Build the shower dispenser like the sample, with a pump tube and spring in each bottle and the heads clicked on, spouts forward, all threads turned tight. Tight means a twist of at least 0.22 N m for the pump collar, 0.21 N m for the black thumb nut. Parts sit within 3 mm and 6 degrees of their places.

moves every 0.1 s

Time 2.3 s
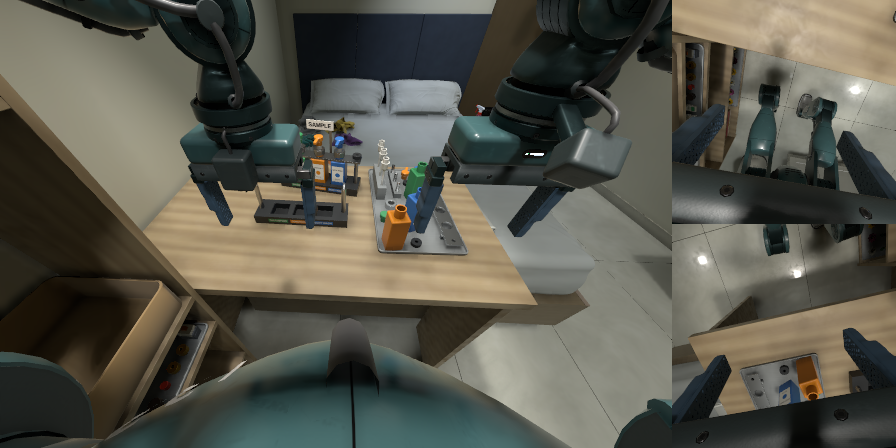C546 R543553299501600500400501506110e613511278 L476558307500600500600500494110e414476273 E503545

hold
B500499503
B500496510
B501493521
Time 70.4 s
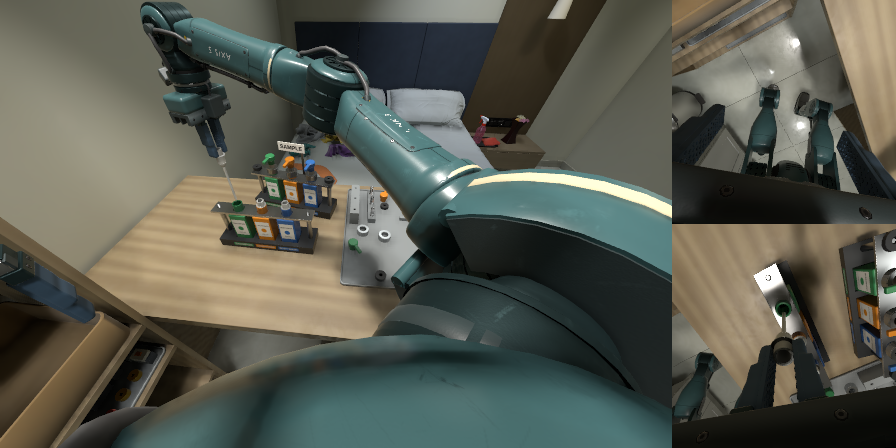C546 R434564372499600500536500593018e500526340 L426558263500600500571500570110e410476194 E455545

hold
R500507500
R499519500501500499500
R498531501
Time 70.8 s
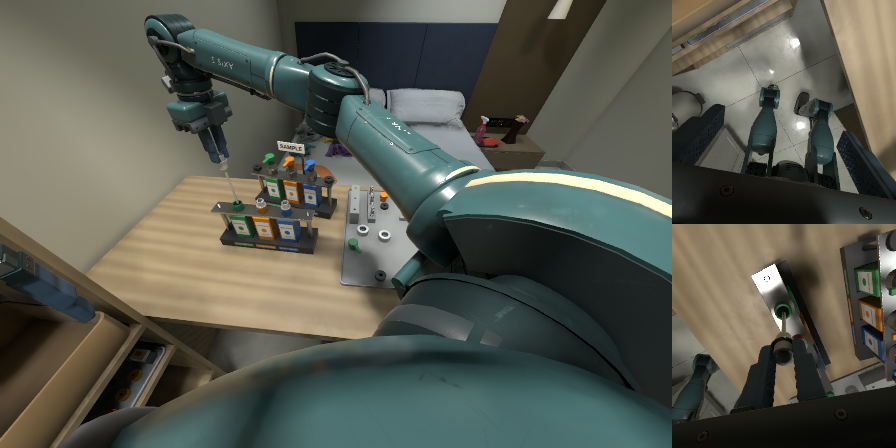C546 R434569372500600501535499593018e500527341 L426558263500600500571500570110e410476194 E455545

R499539501501500500500
R500543500
R500543500
R500539500
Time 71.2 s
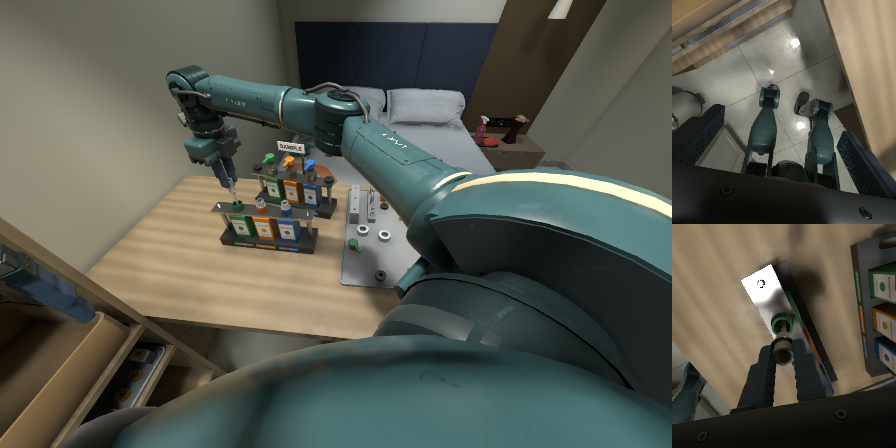C546 R433587372500600502535498594018e502536343 L426558263500600500571500570110e410476194 E455545

R500532500
R500524500
R500517500
R500514500
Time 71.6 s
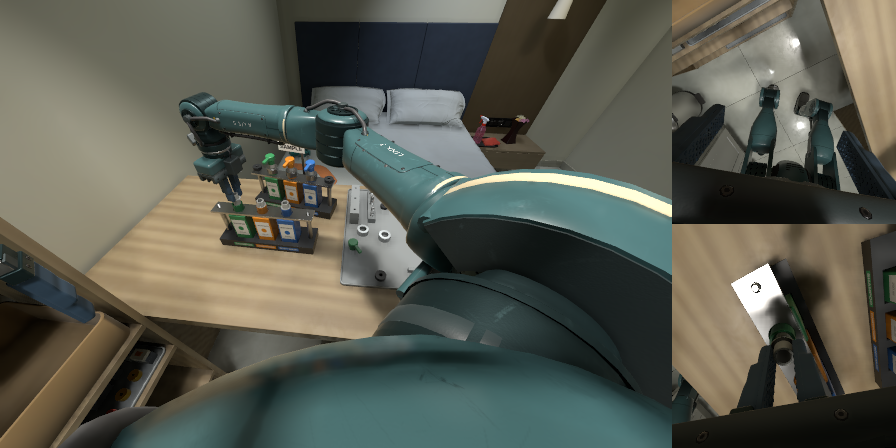C546 R433597372500600502535498594018e502541343 L426558263500600500571500570110e410476194 E455545

R500514500
R500511500
hold
hold
hold
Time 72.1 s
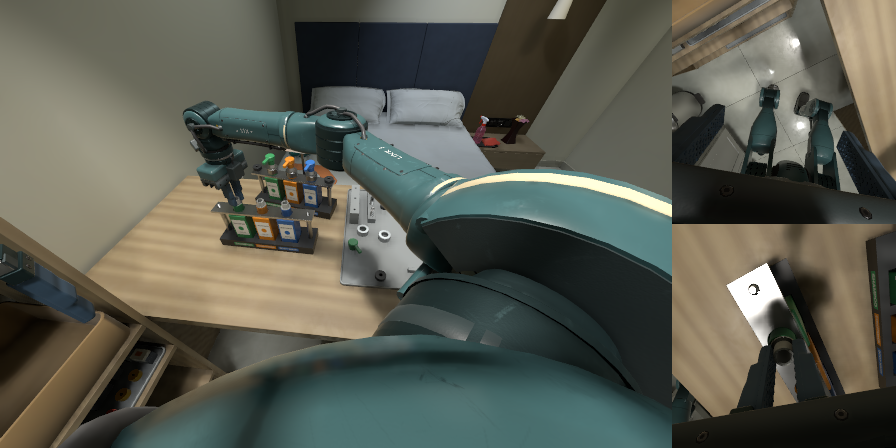C546 R433600372500600502535498594018e502543343 L426558264500600500571500570110e410476195 E455545

R500502500500500500528
hold
hold
hold
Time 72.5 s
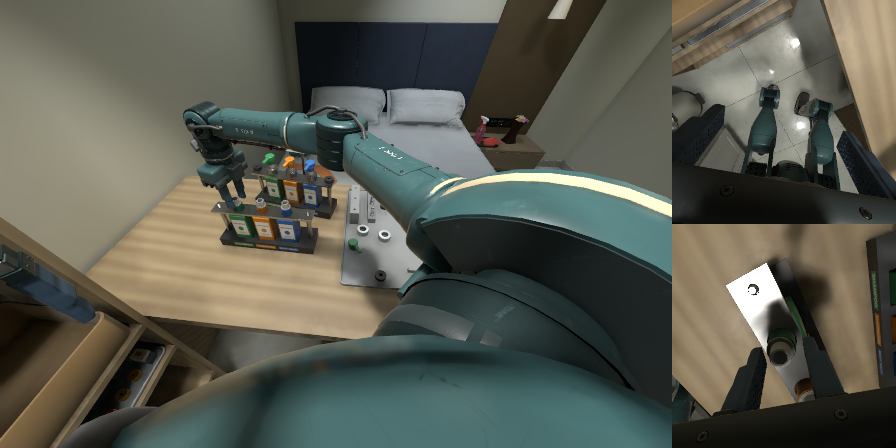C546 R433600372500600502535498594041e503543343 L426558263500600500571500570110e410476194 E455545

hold
hold
R500497500
R500492501
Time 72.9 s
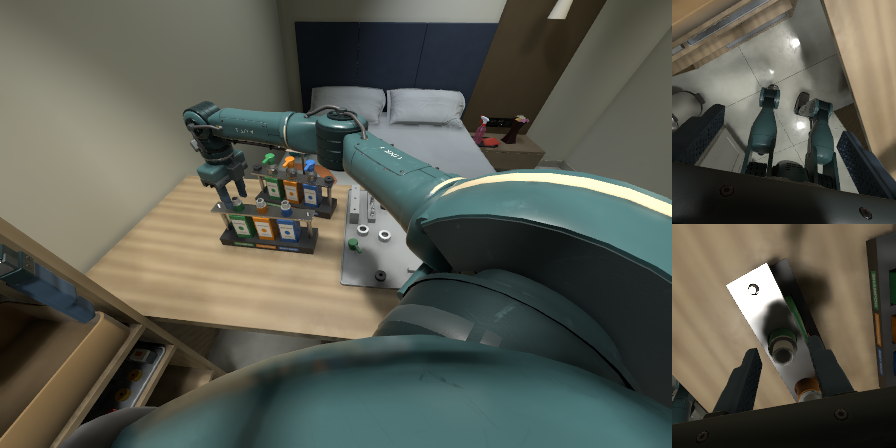C546 R433600372500600502535498594046e503543343 L426558263500600500571500570110e410476194 E455545

R508485498499498500500
R521478492499494500500
R535479487500489500500
R546487483500485500500e555493517
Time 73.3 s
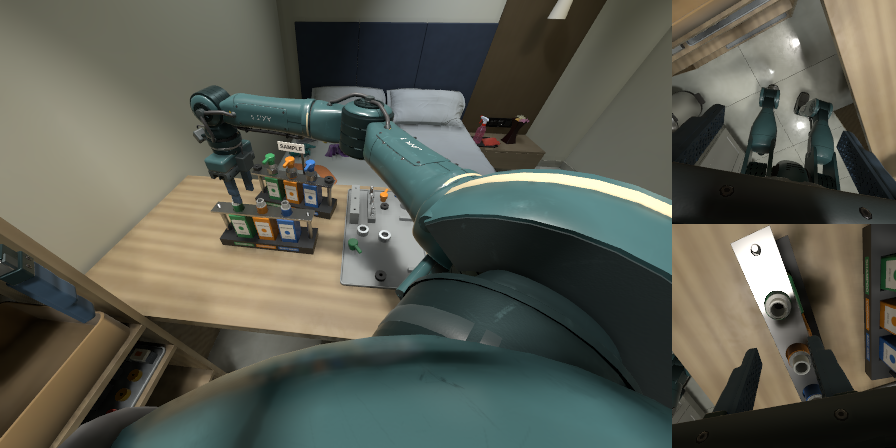C546 R444592368500600502525499597046e513540347 L426558263500600500571500570110e410476194 E455545

R552497480500483500500e559496513
R554502479500480500500
R555506479500478499500
R554508480499477499500
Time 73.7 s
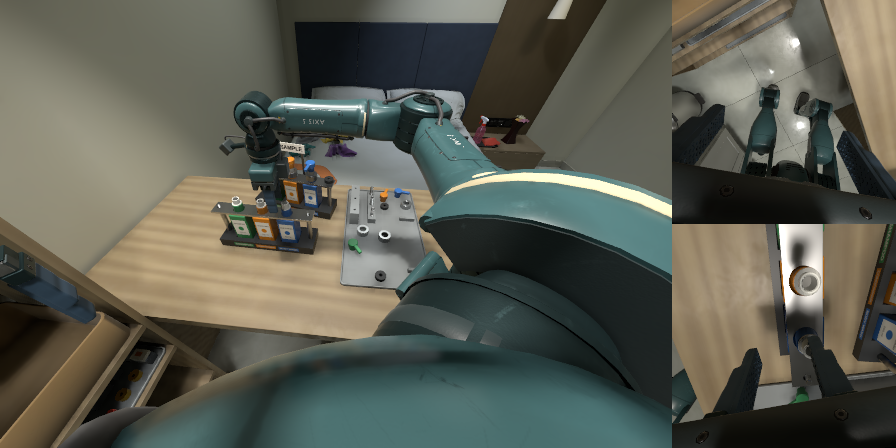C546 R466593359499600502495498600046e538540351 L426558263500600500571500570110e410476194 E455545

R553510479499476499500
R553511479500475499500
R553512480500474499500
R553514480499474499500
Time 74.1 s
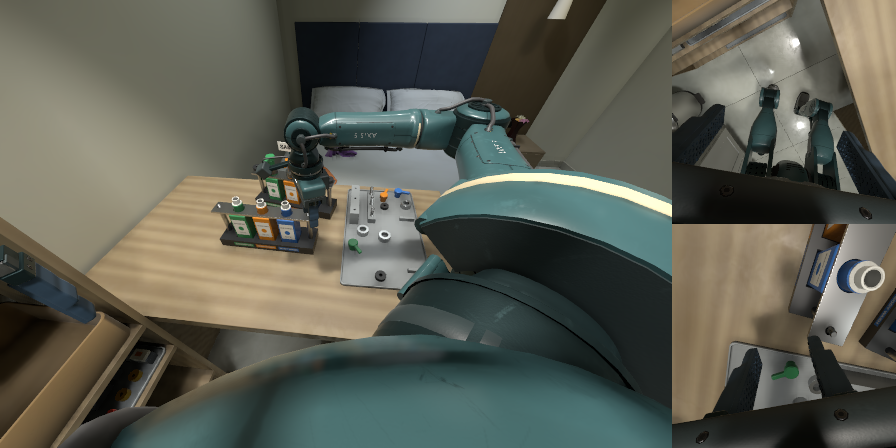C546 R489598350499600501460499591046e561541347 L426558263500600500571500570110e410476195 E455545

R553516480499474499500
R551517481500475500500
R551519481500476500500
R550521481500478499500
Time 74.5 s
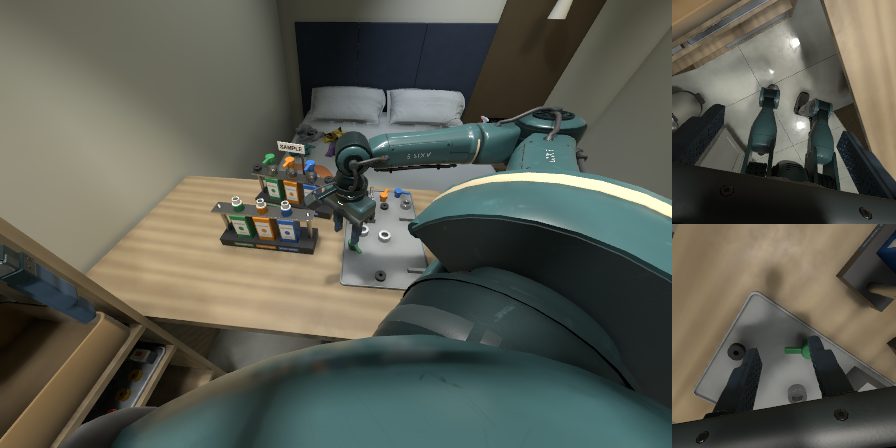C546 R511605341499600501430499571046e582541336 L426558263500600500571500570110e410476195 E455545

R549524481500480499500
R547527482500481499500
R542530484500484499500e529493469
R532532488500488500500e518496478
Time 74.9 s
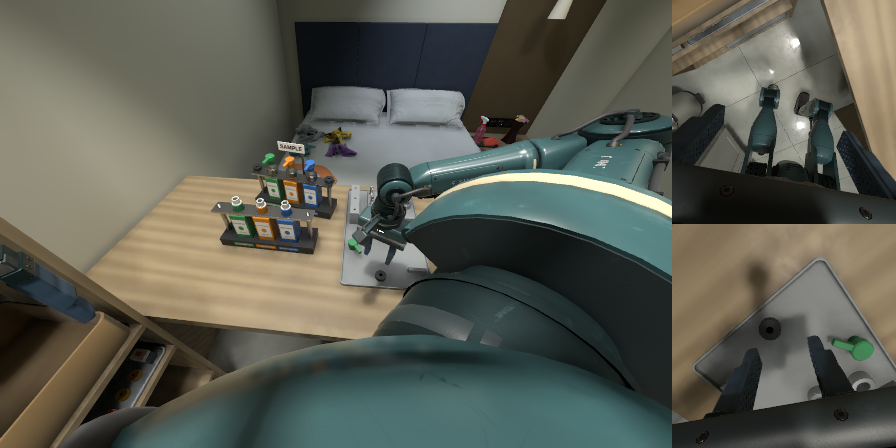C546 R529617334500600501414500551046e597537322 L426558263500600500571500570110e410476195 E455545

R521529492500492500500
R510522496
R503513499
R500505500
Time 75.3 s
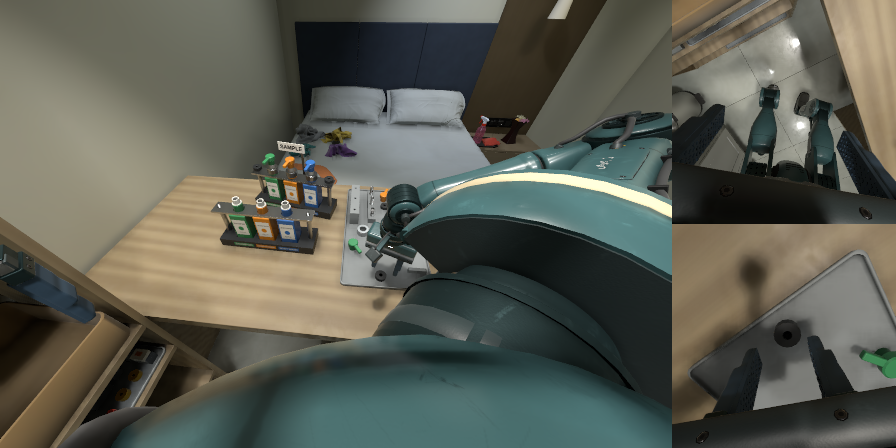C546 R533625332500600500411500546046e599537320 L426558263500600500571500570110e410476194 E455545

hold
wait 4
R499500501
hold
hold
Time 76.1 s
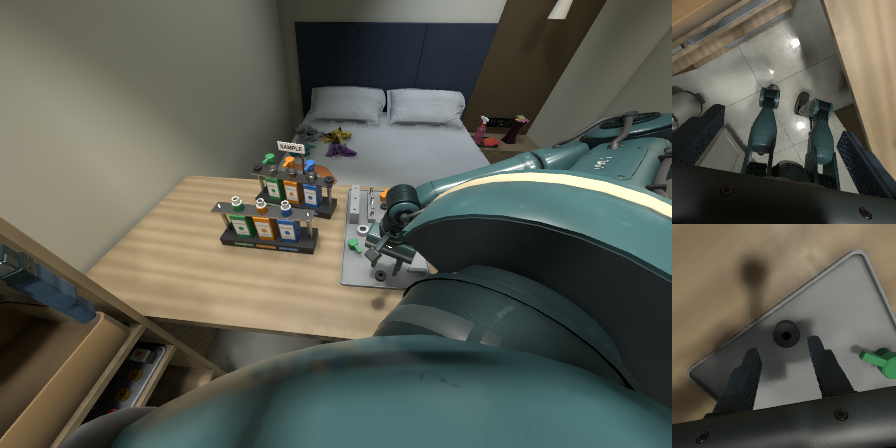C546 R533625332500600500412500547046e599537320 L426558263500600500571500570110e410476194 E455545

hold
R498506500499495500500
R497512499499492500500
R497517499500493500500
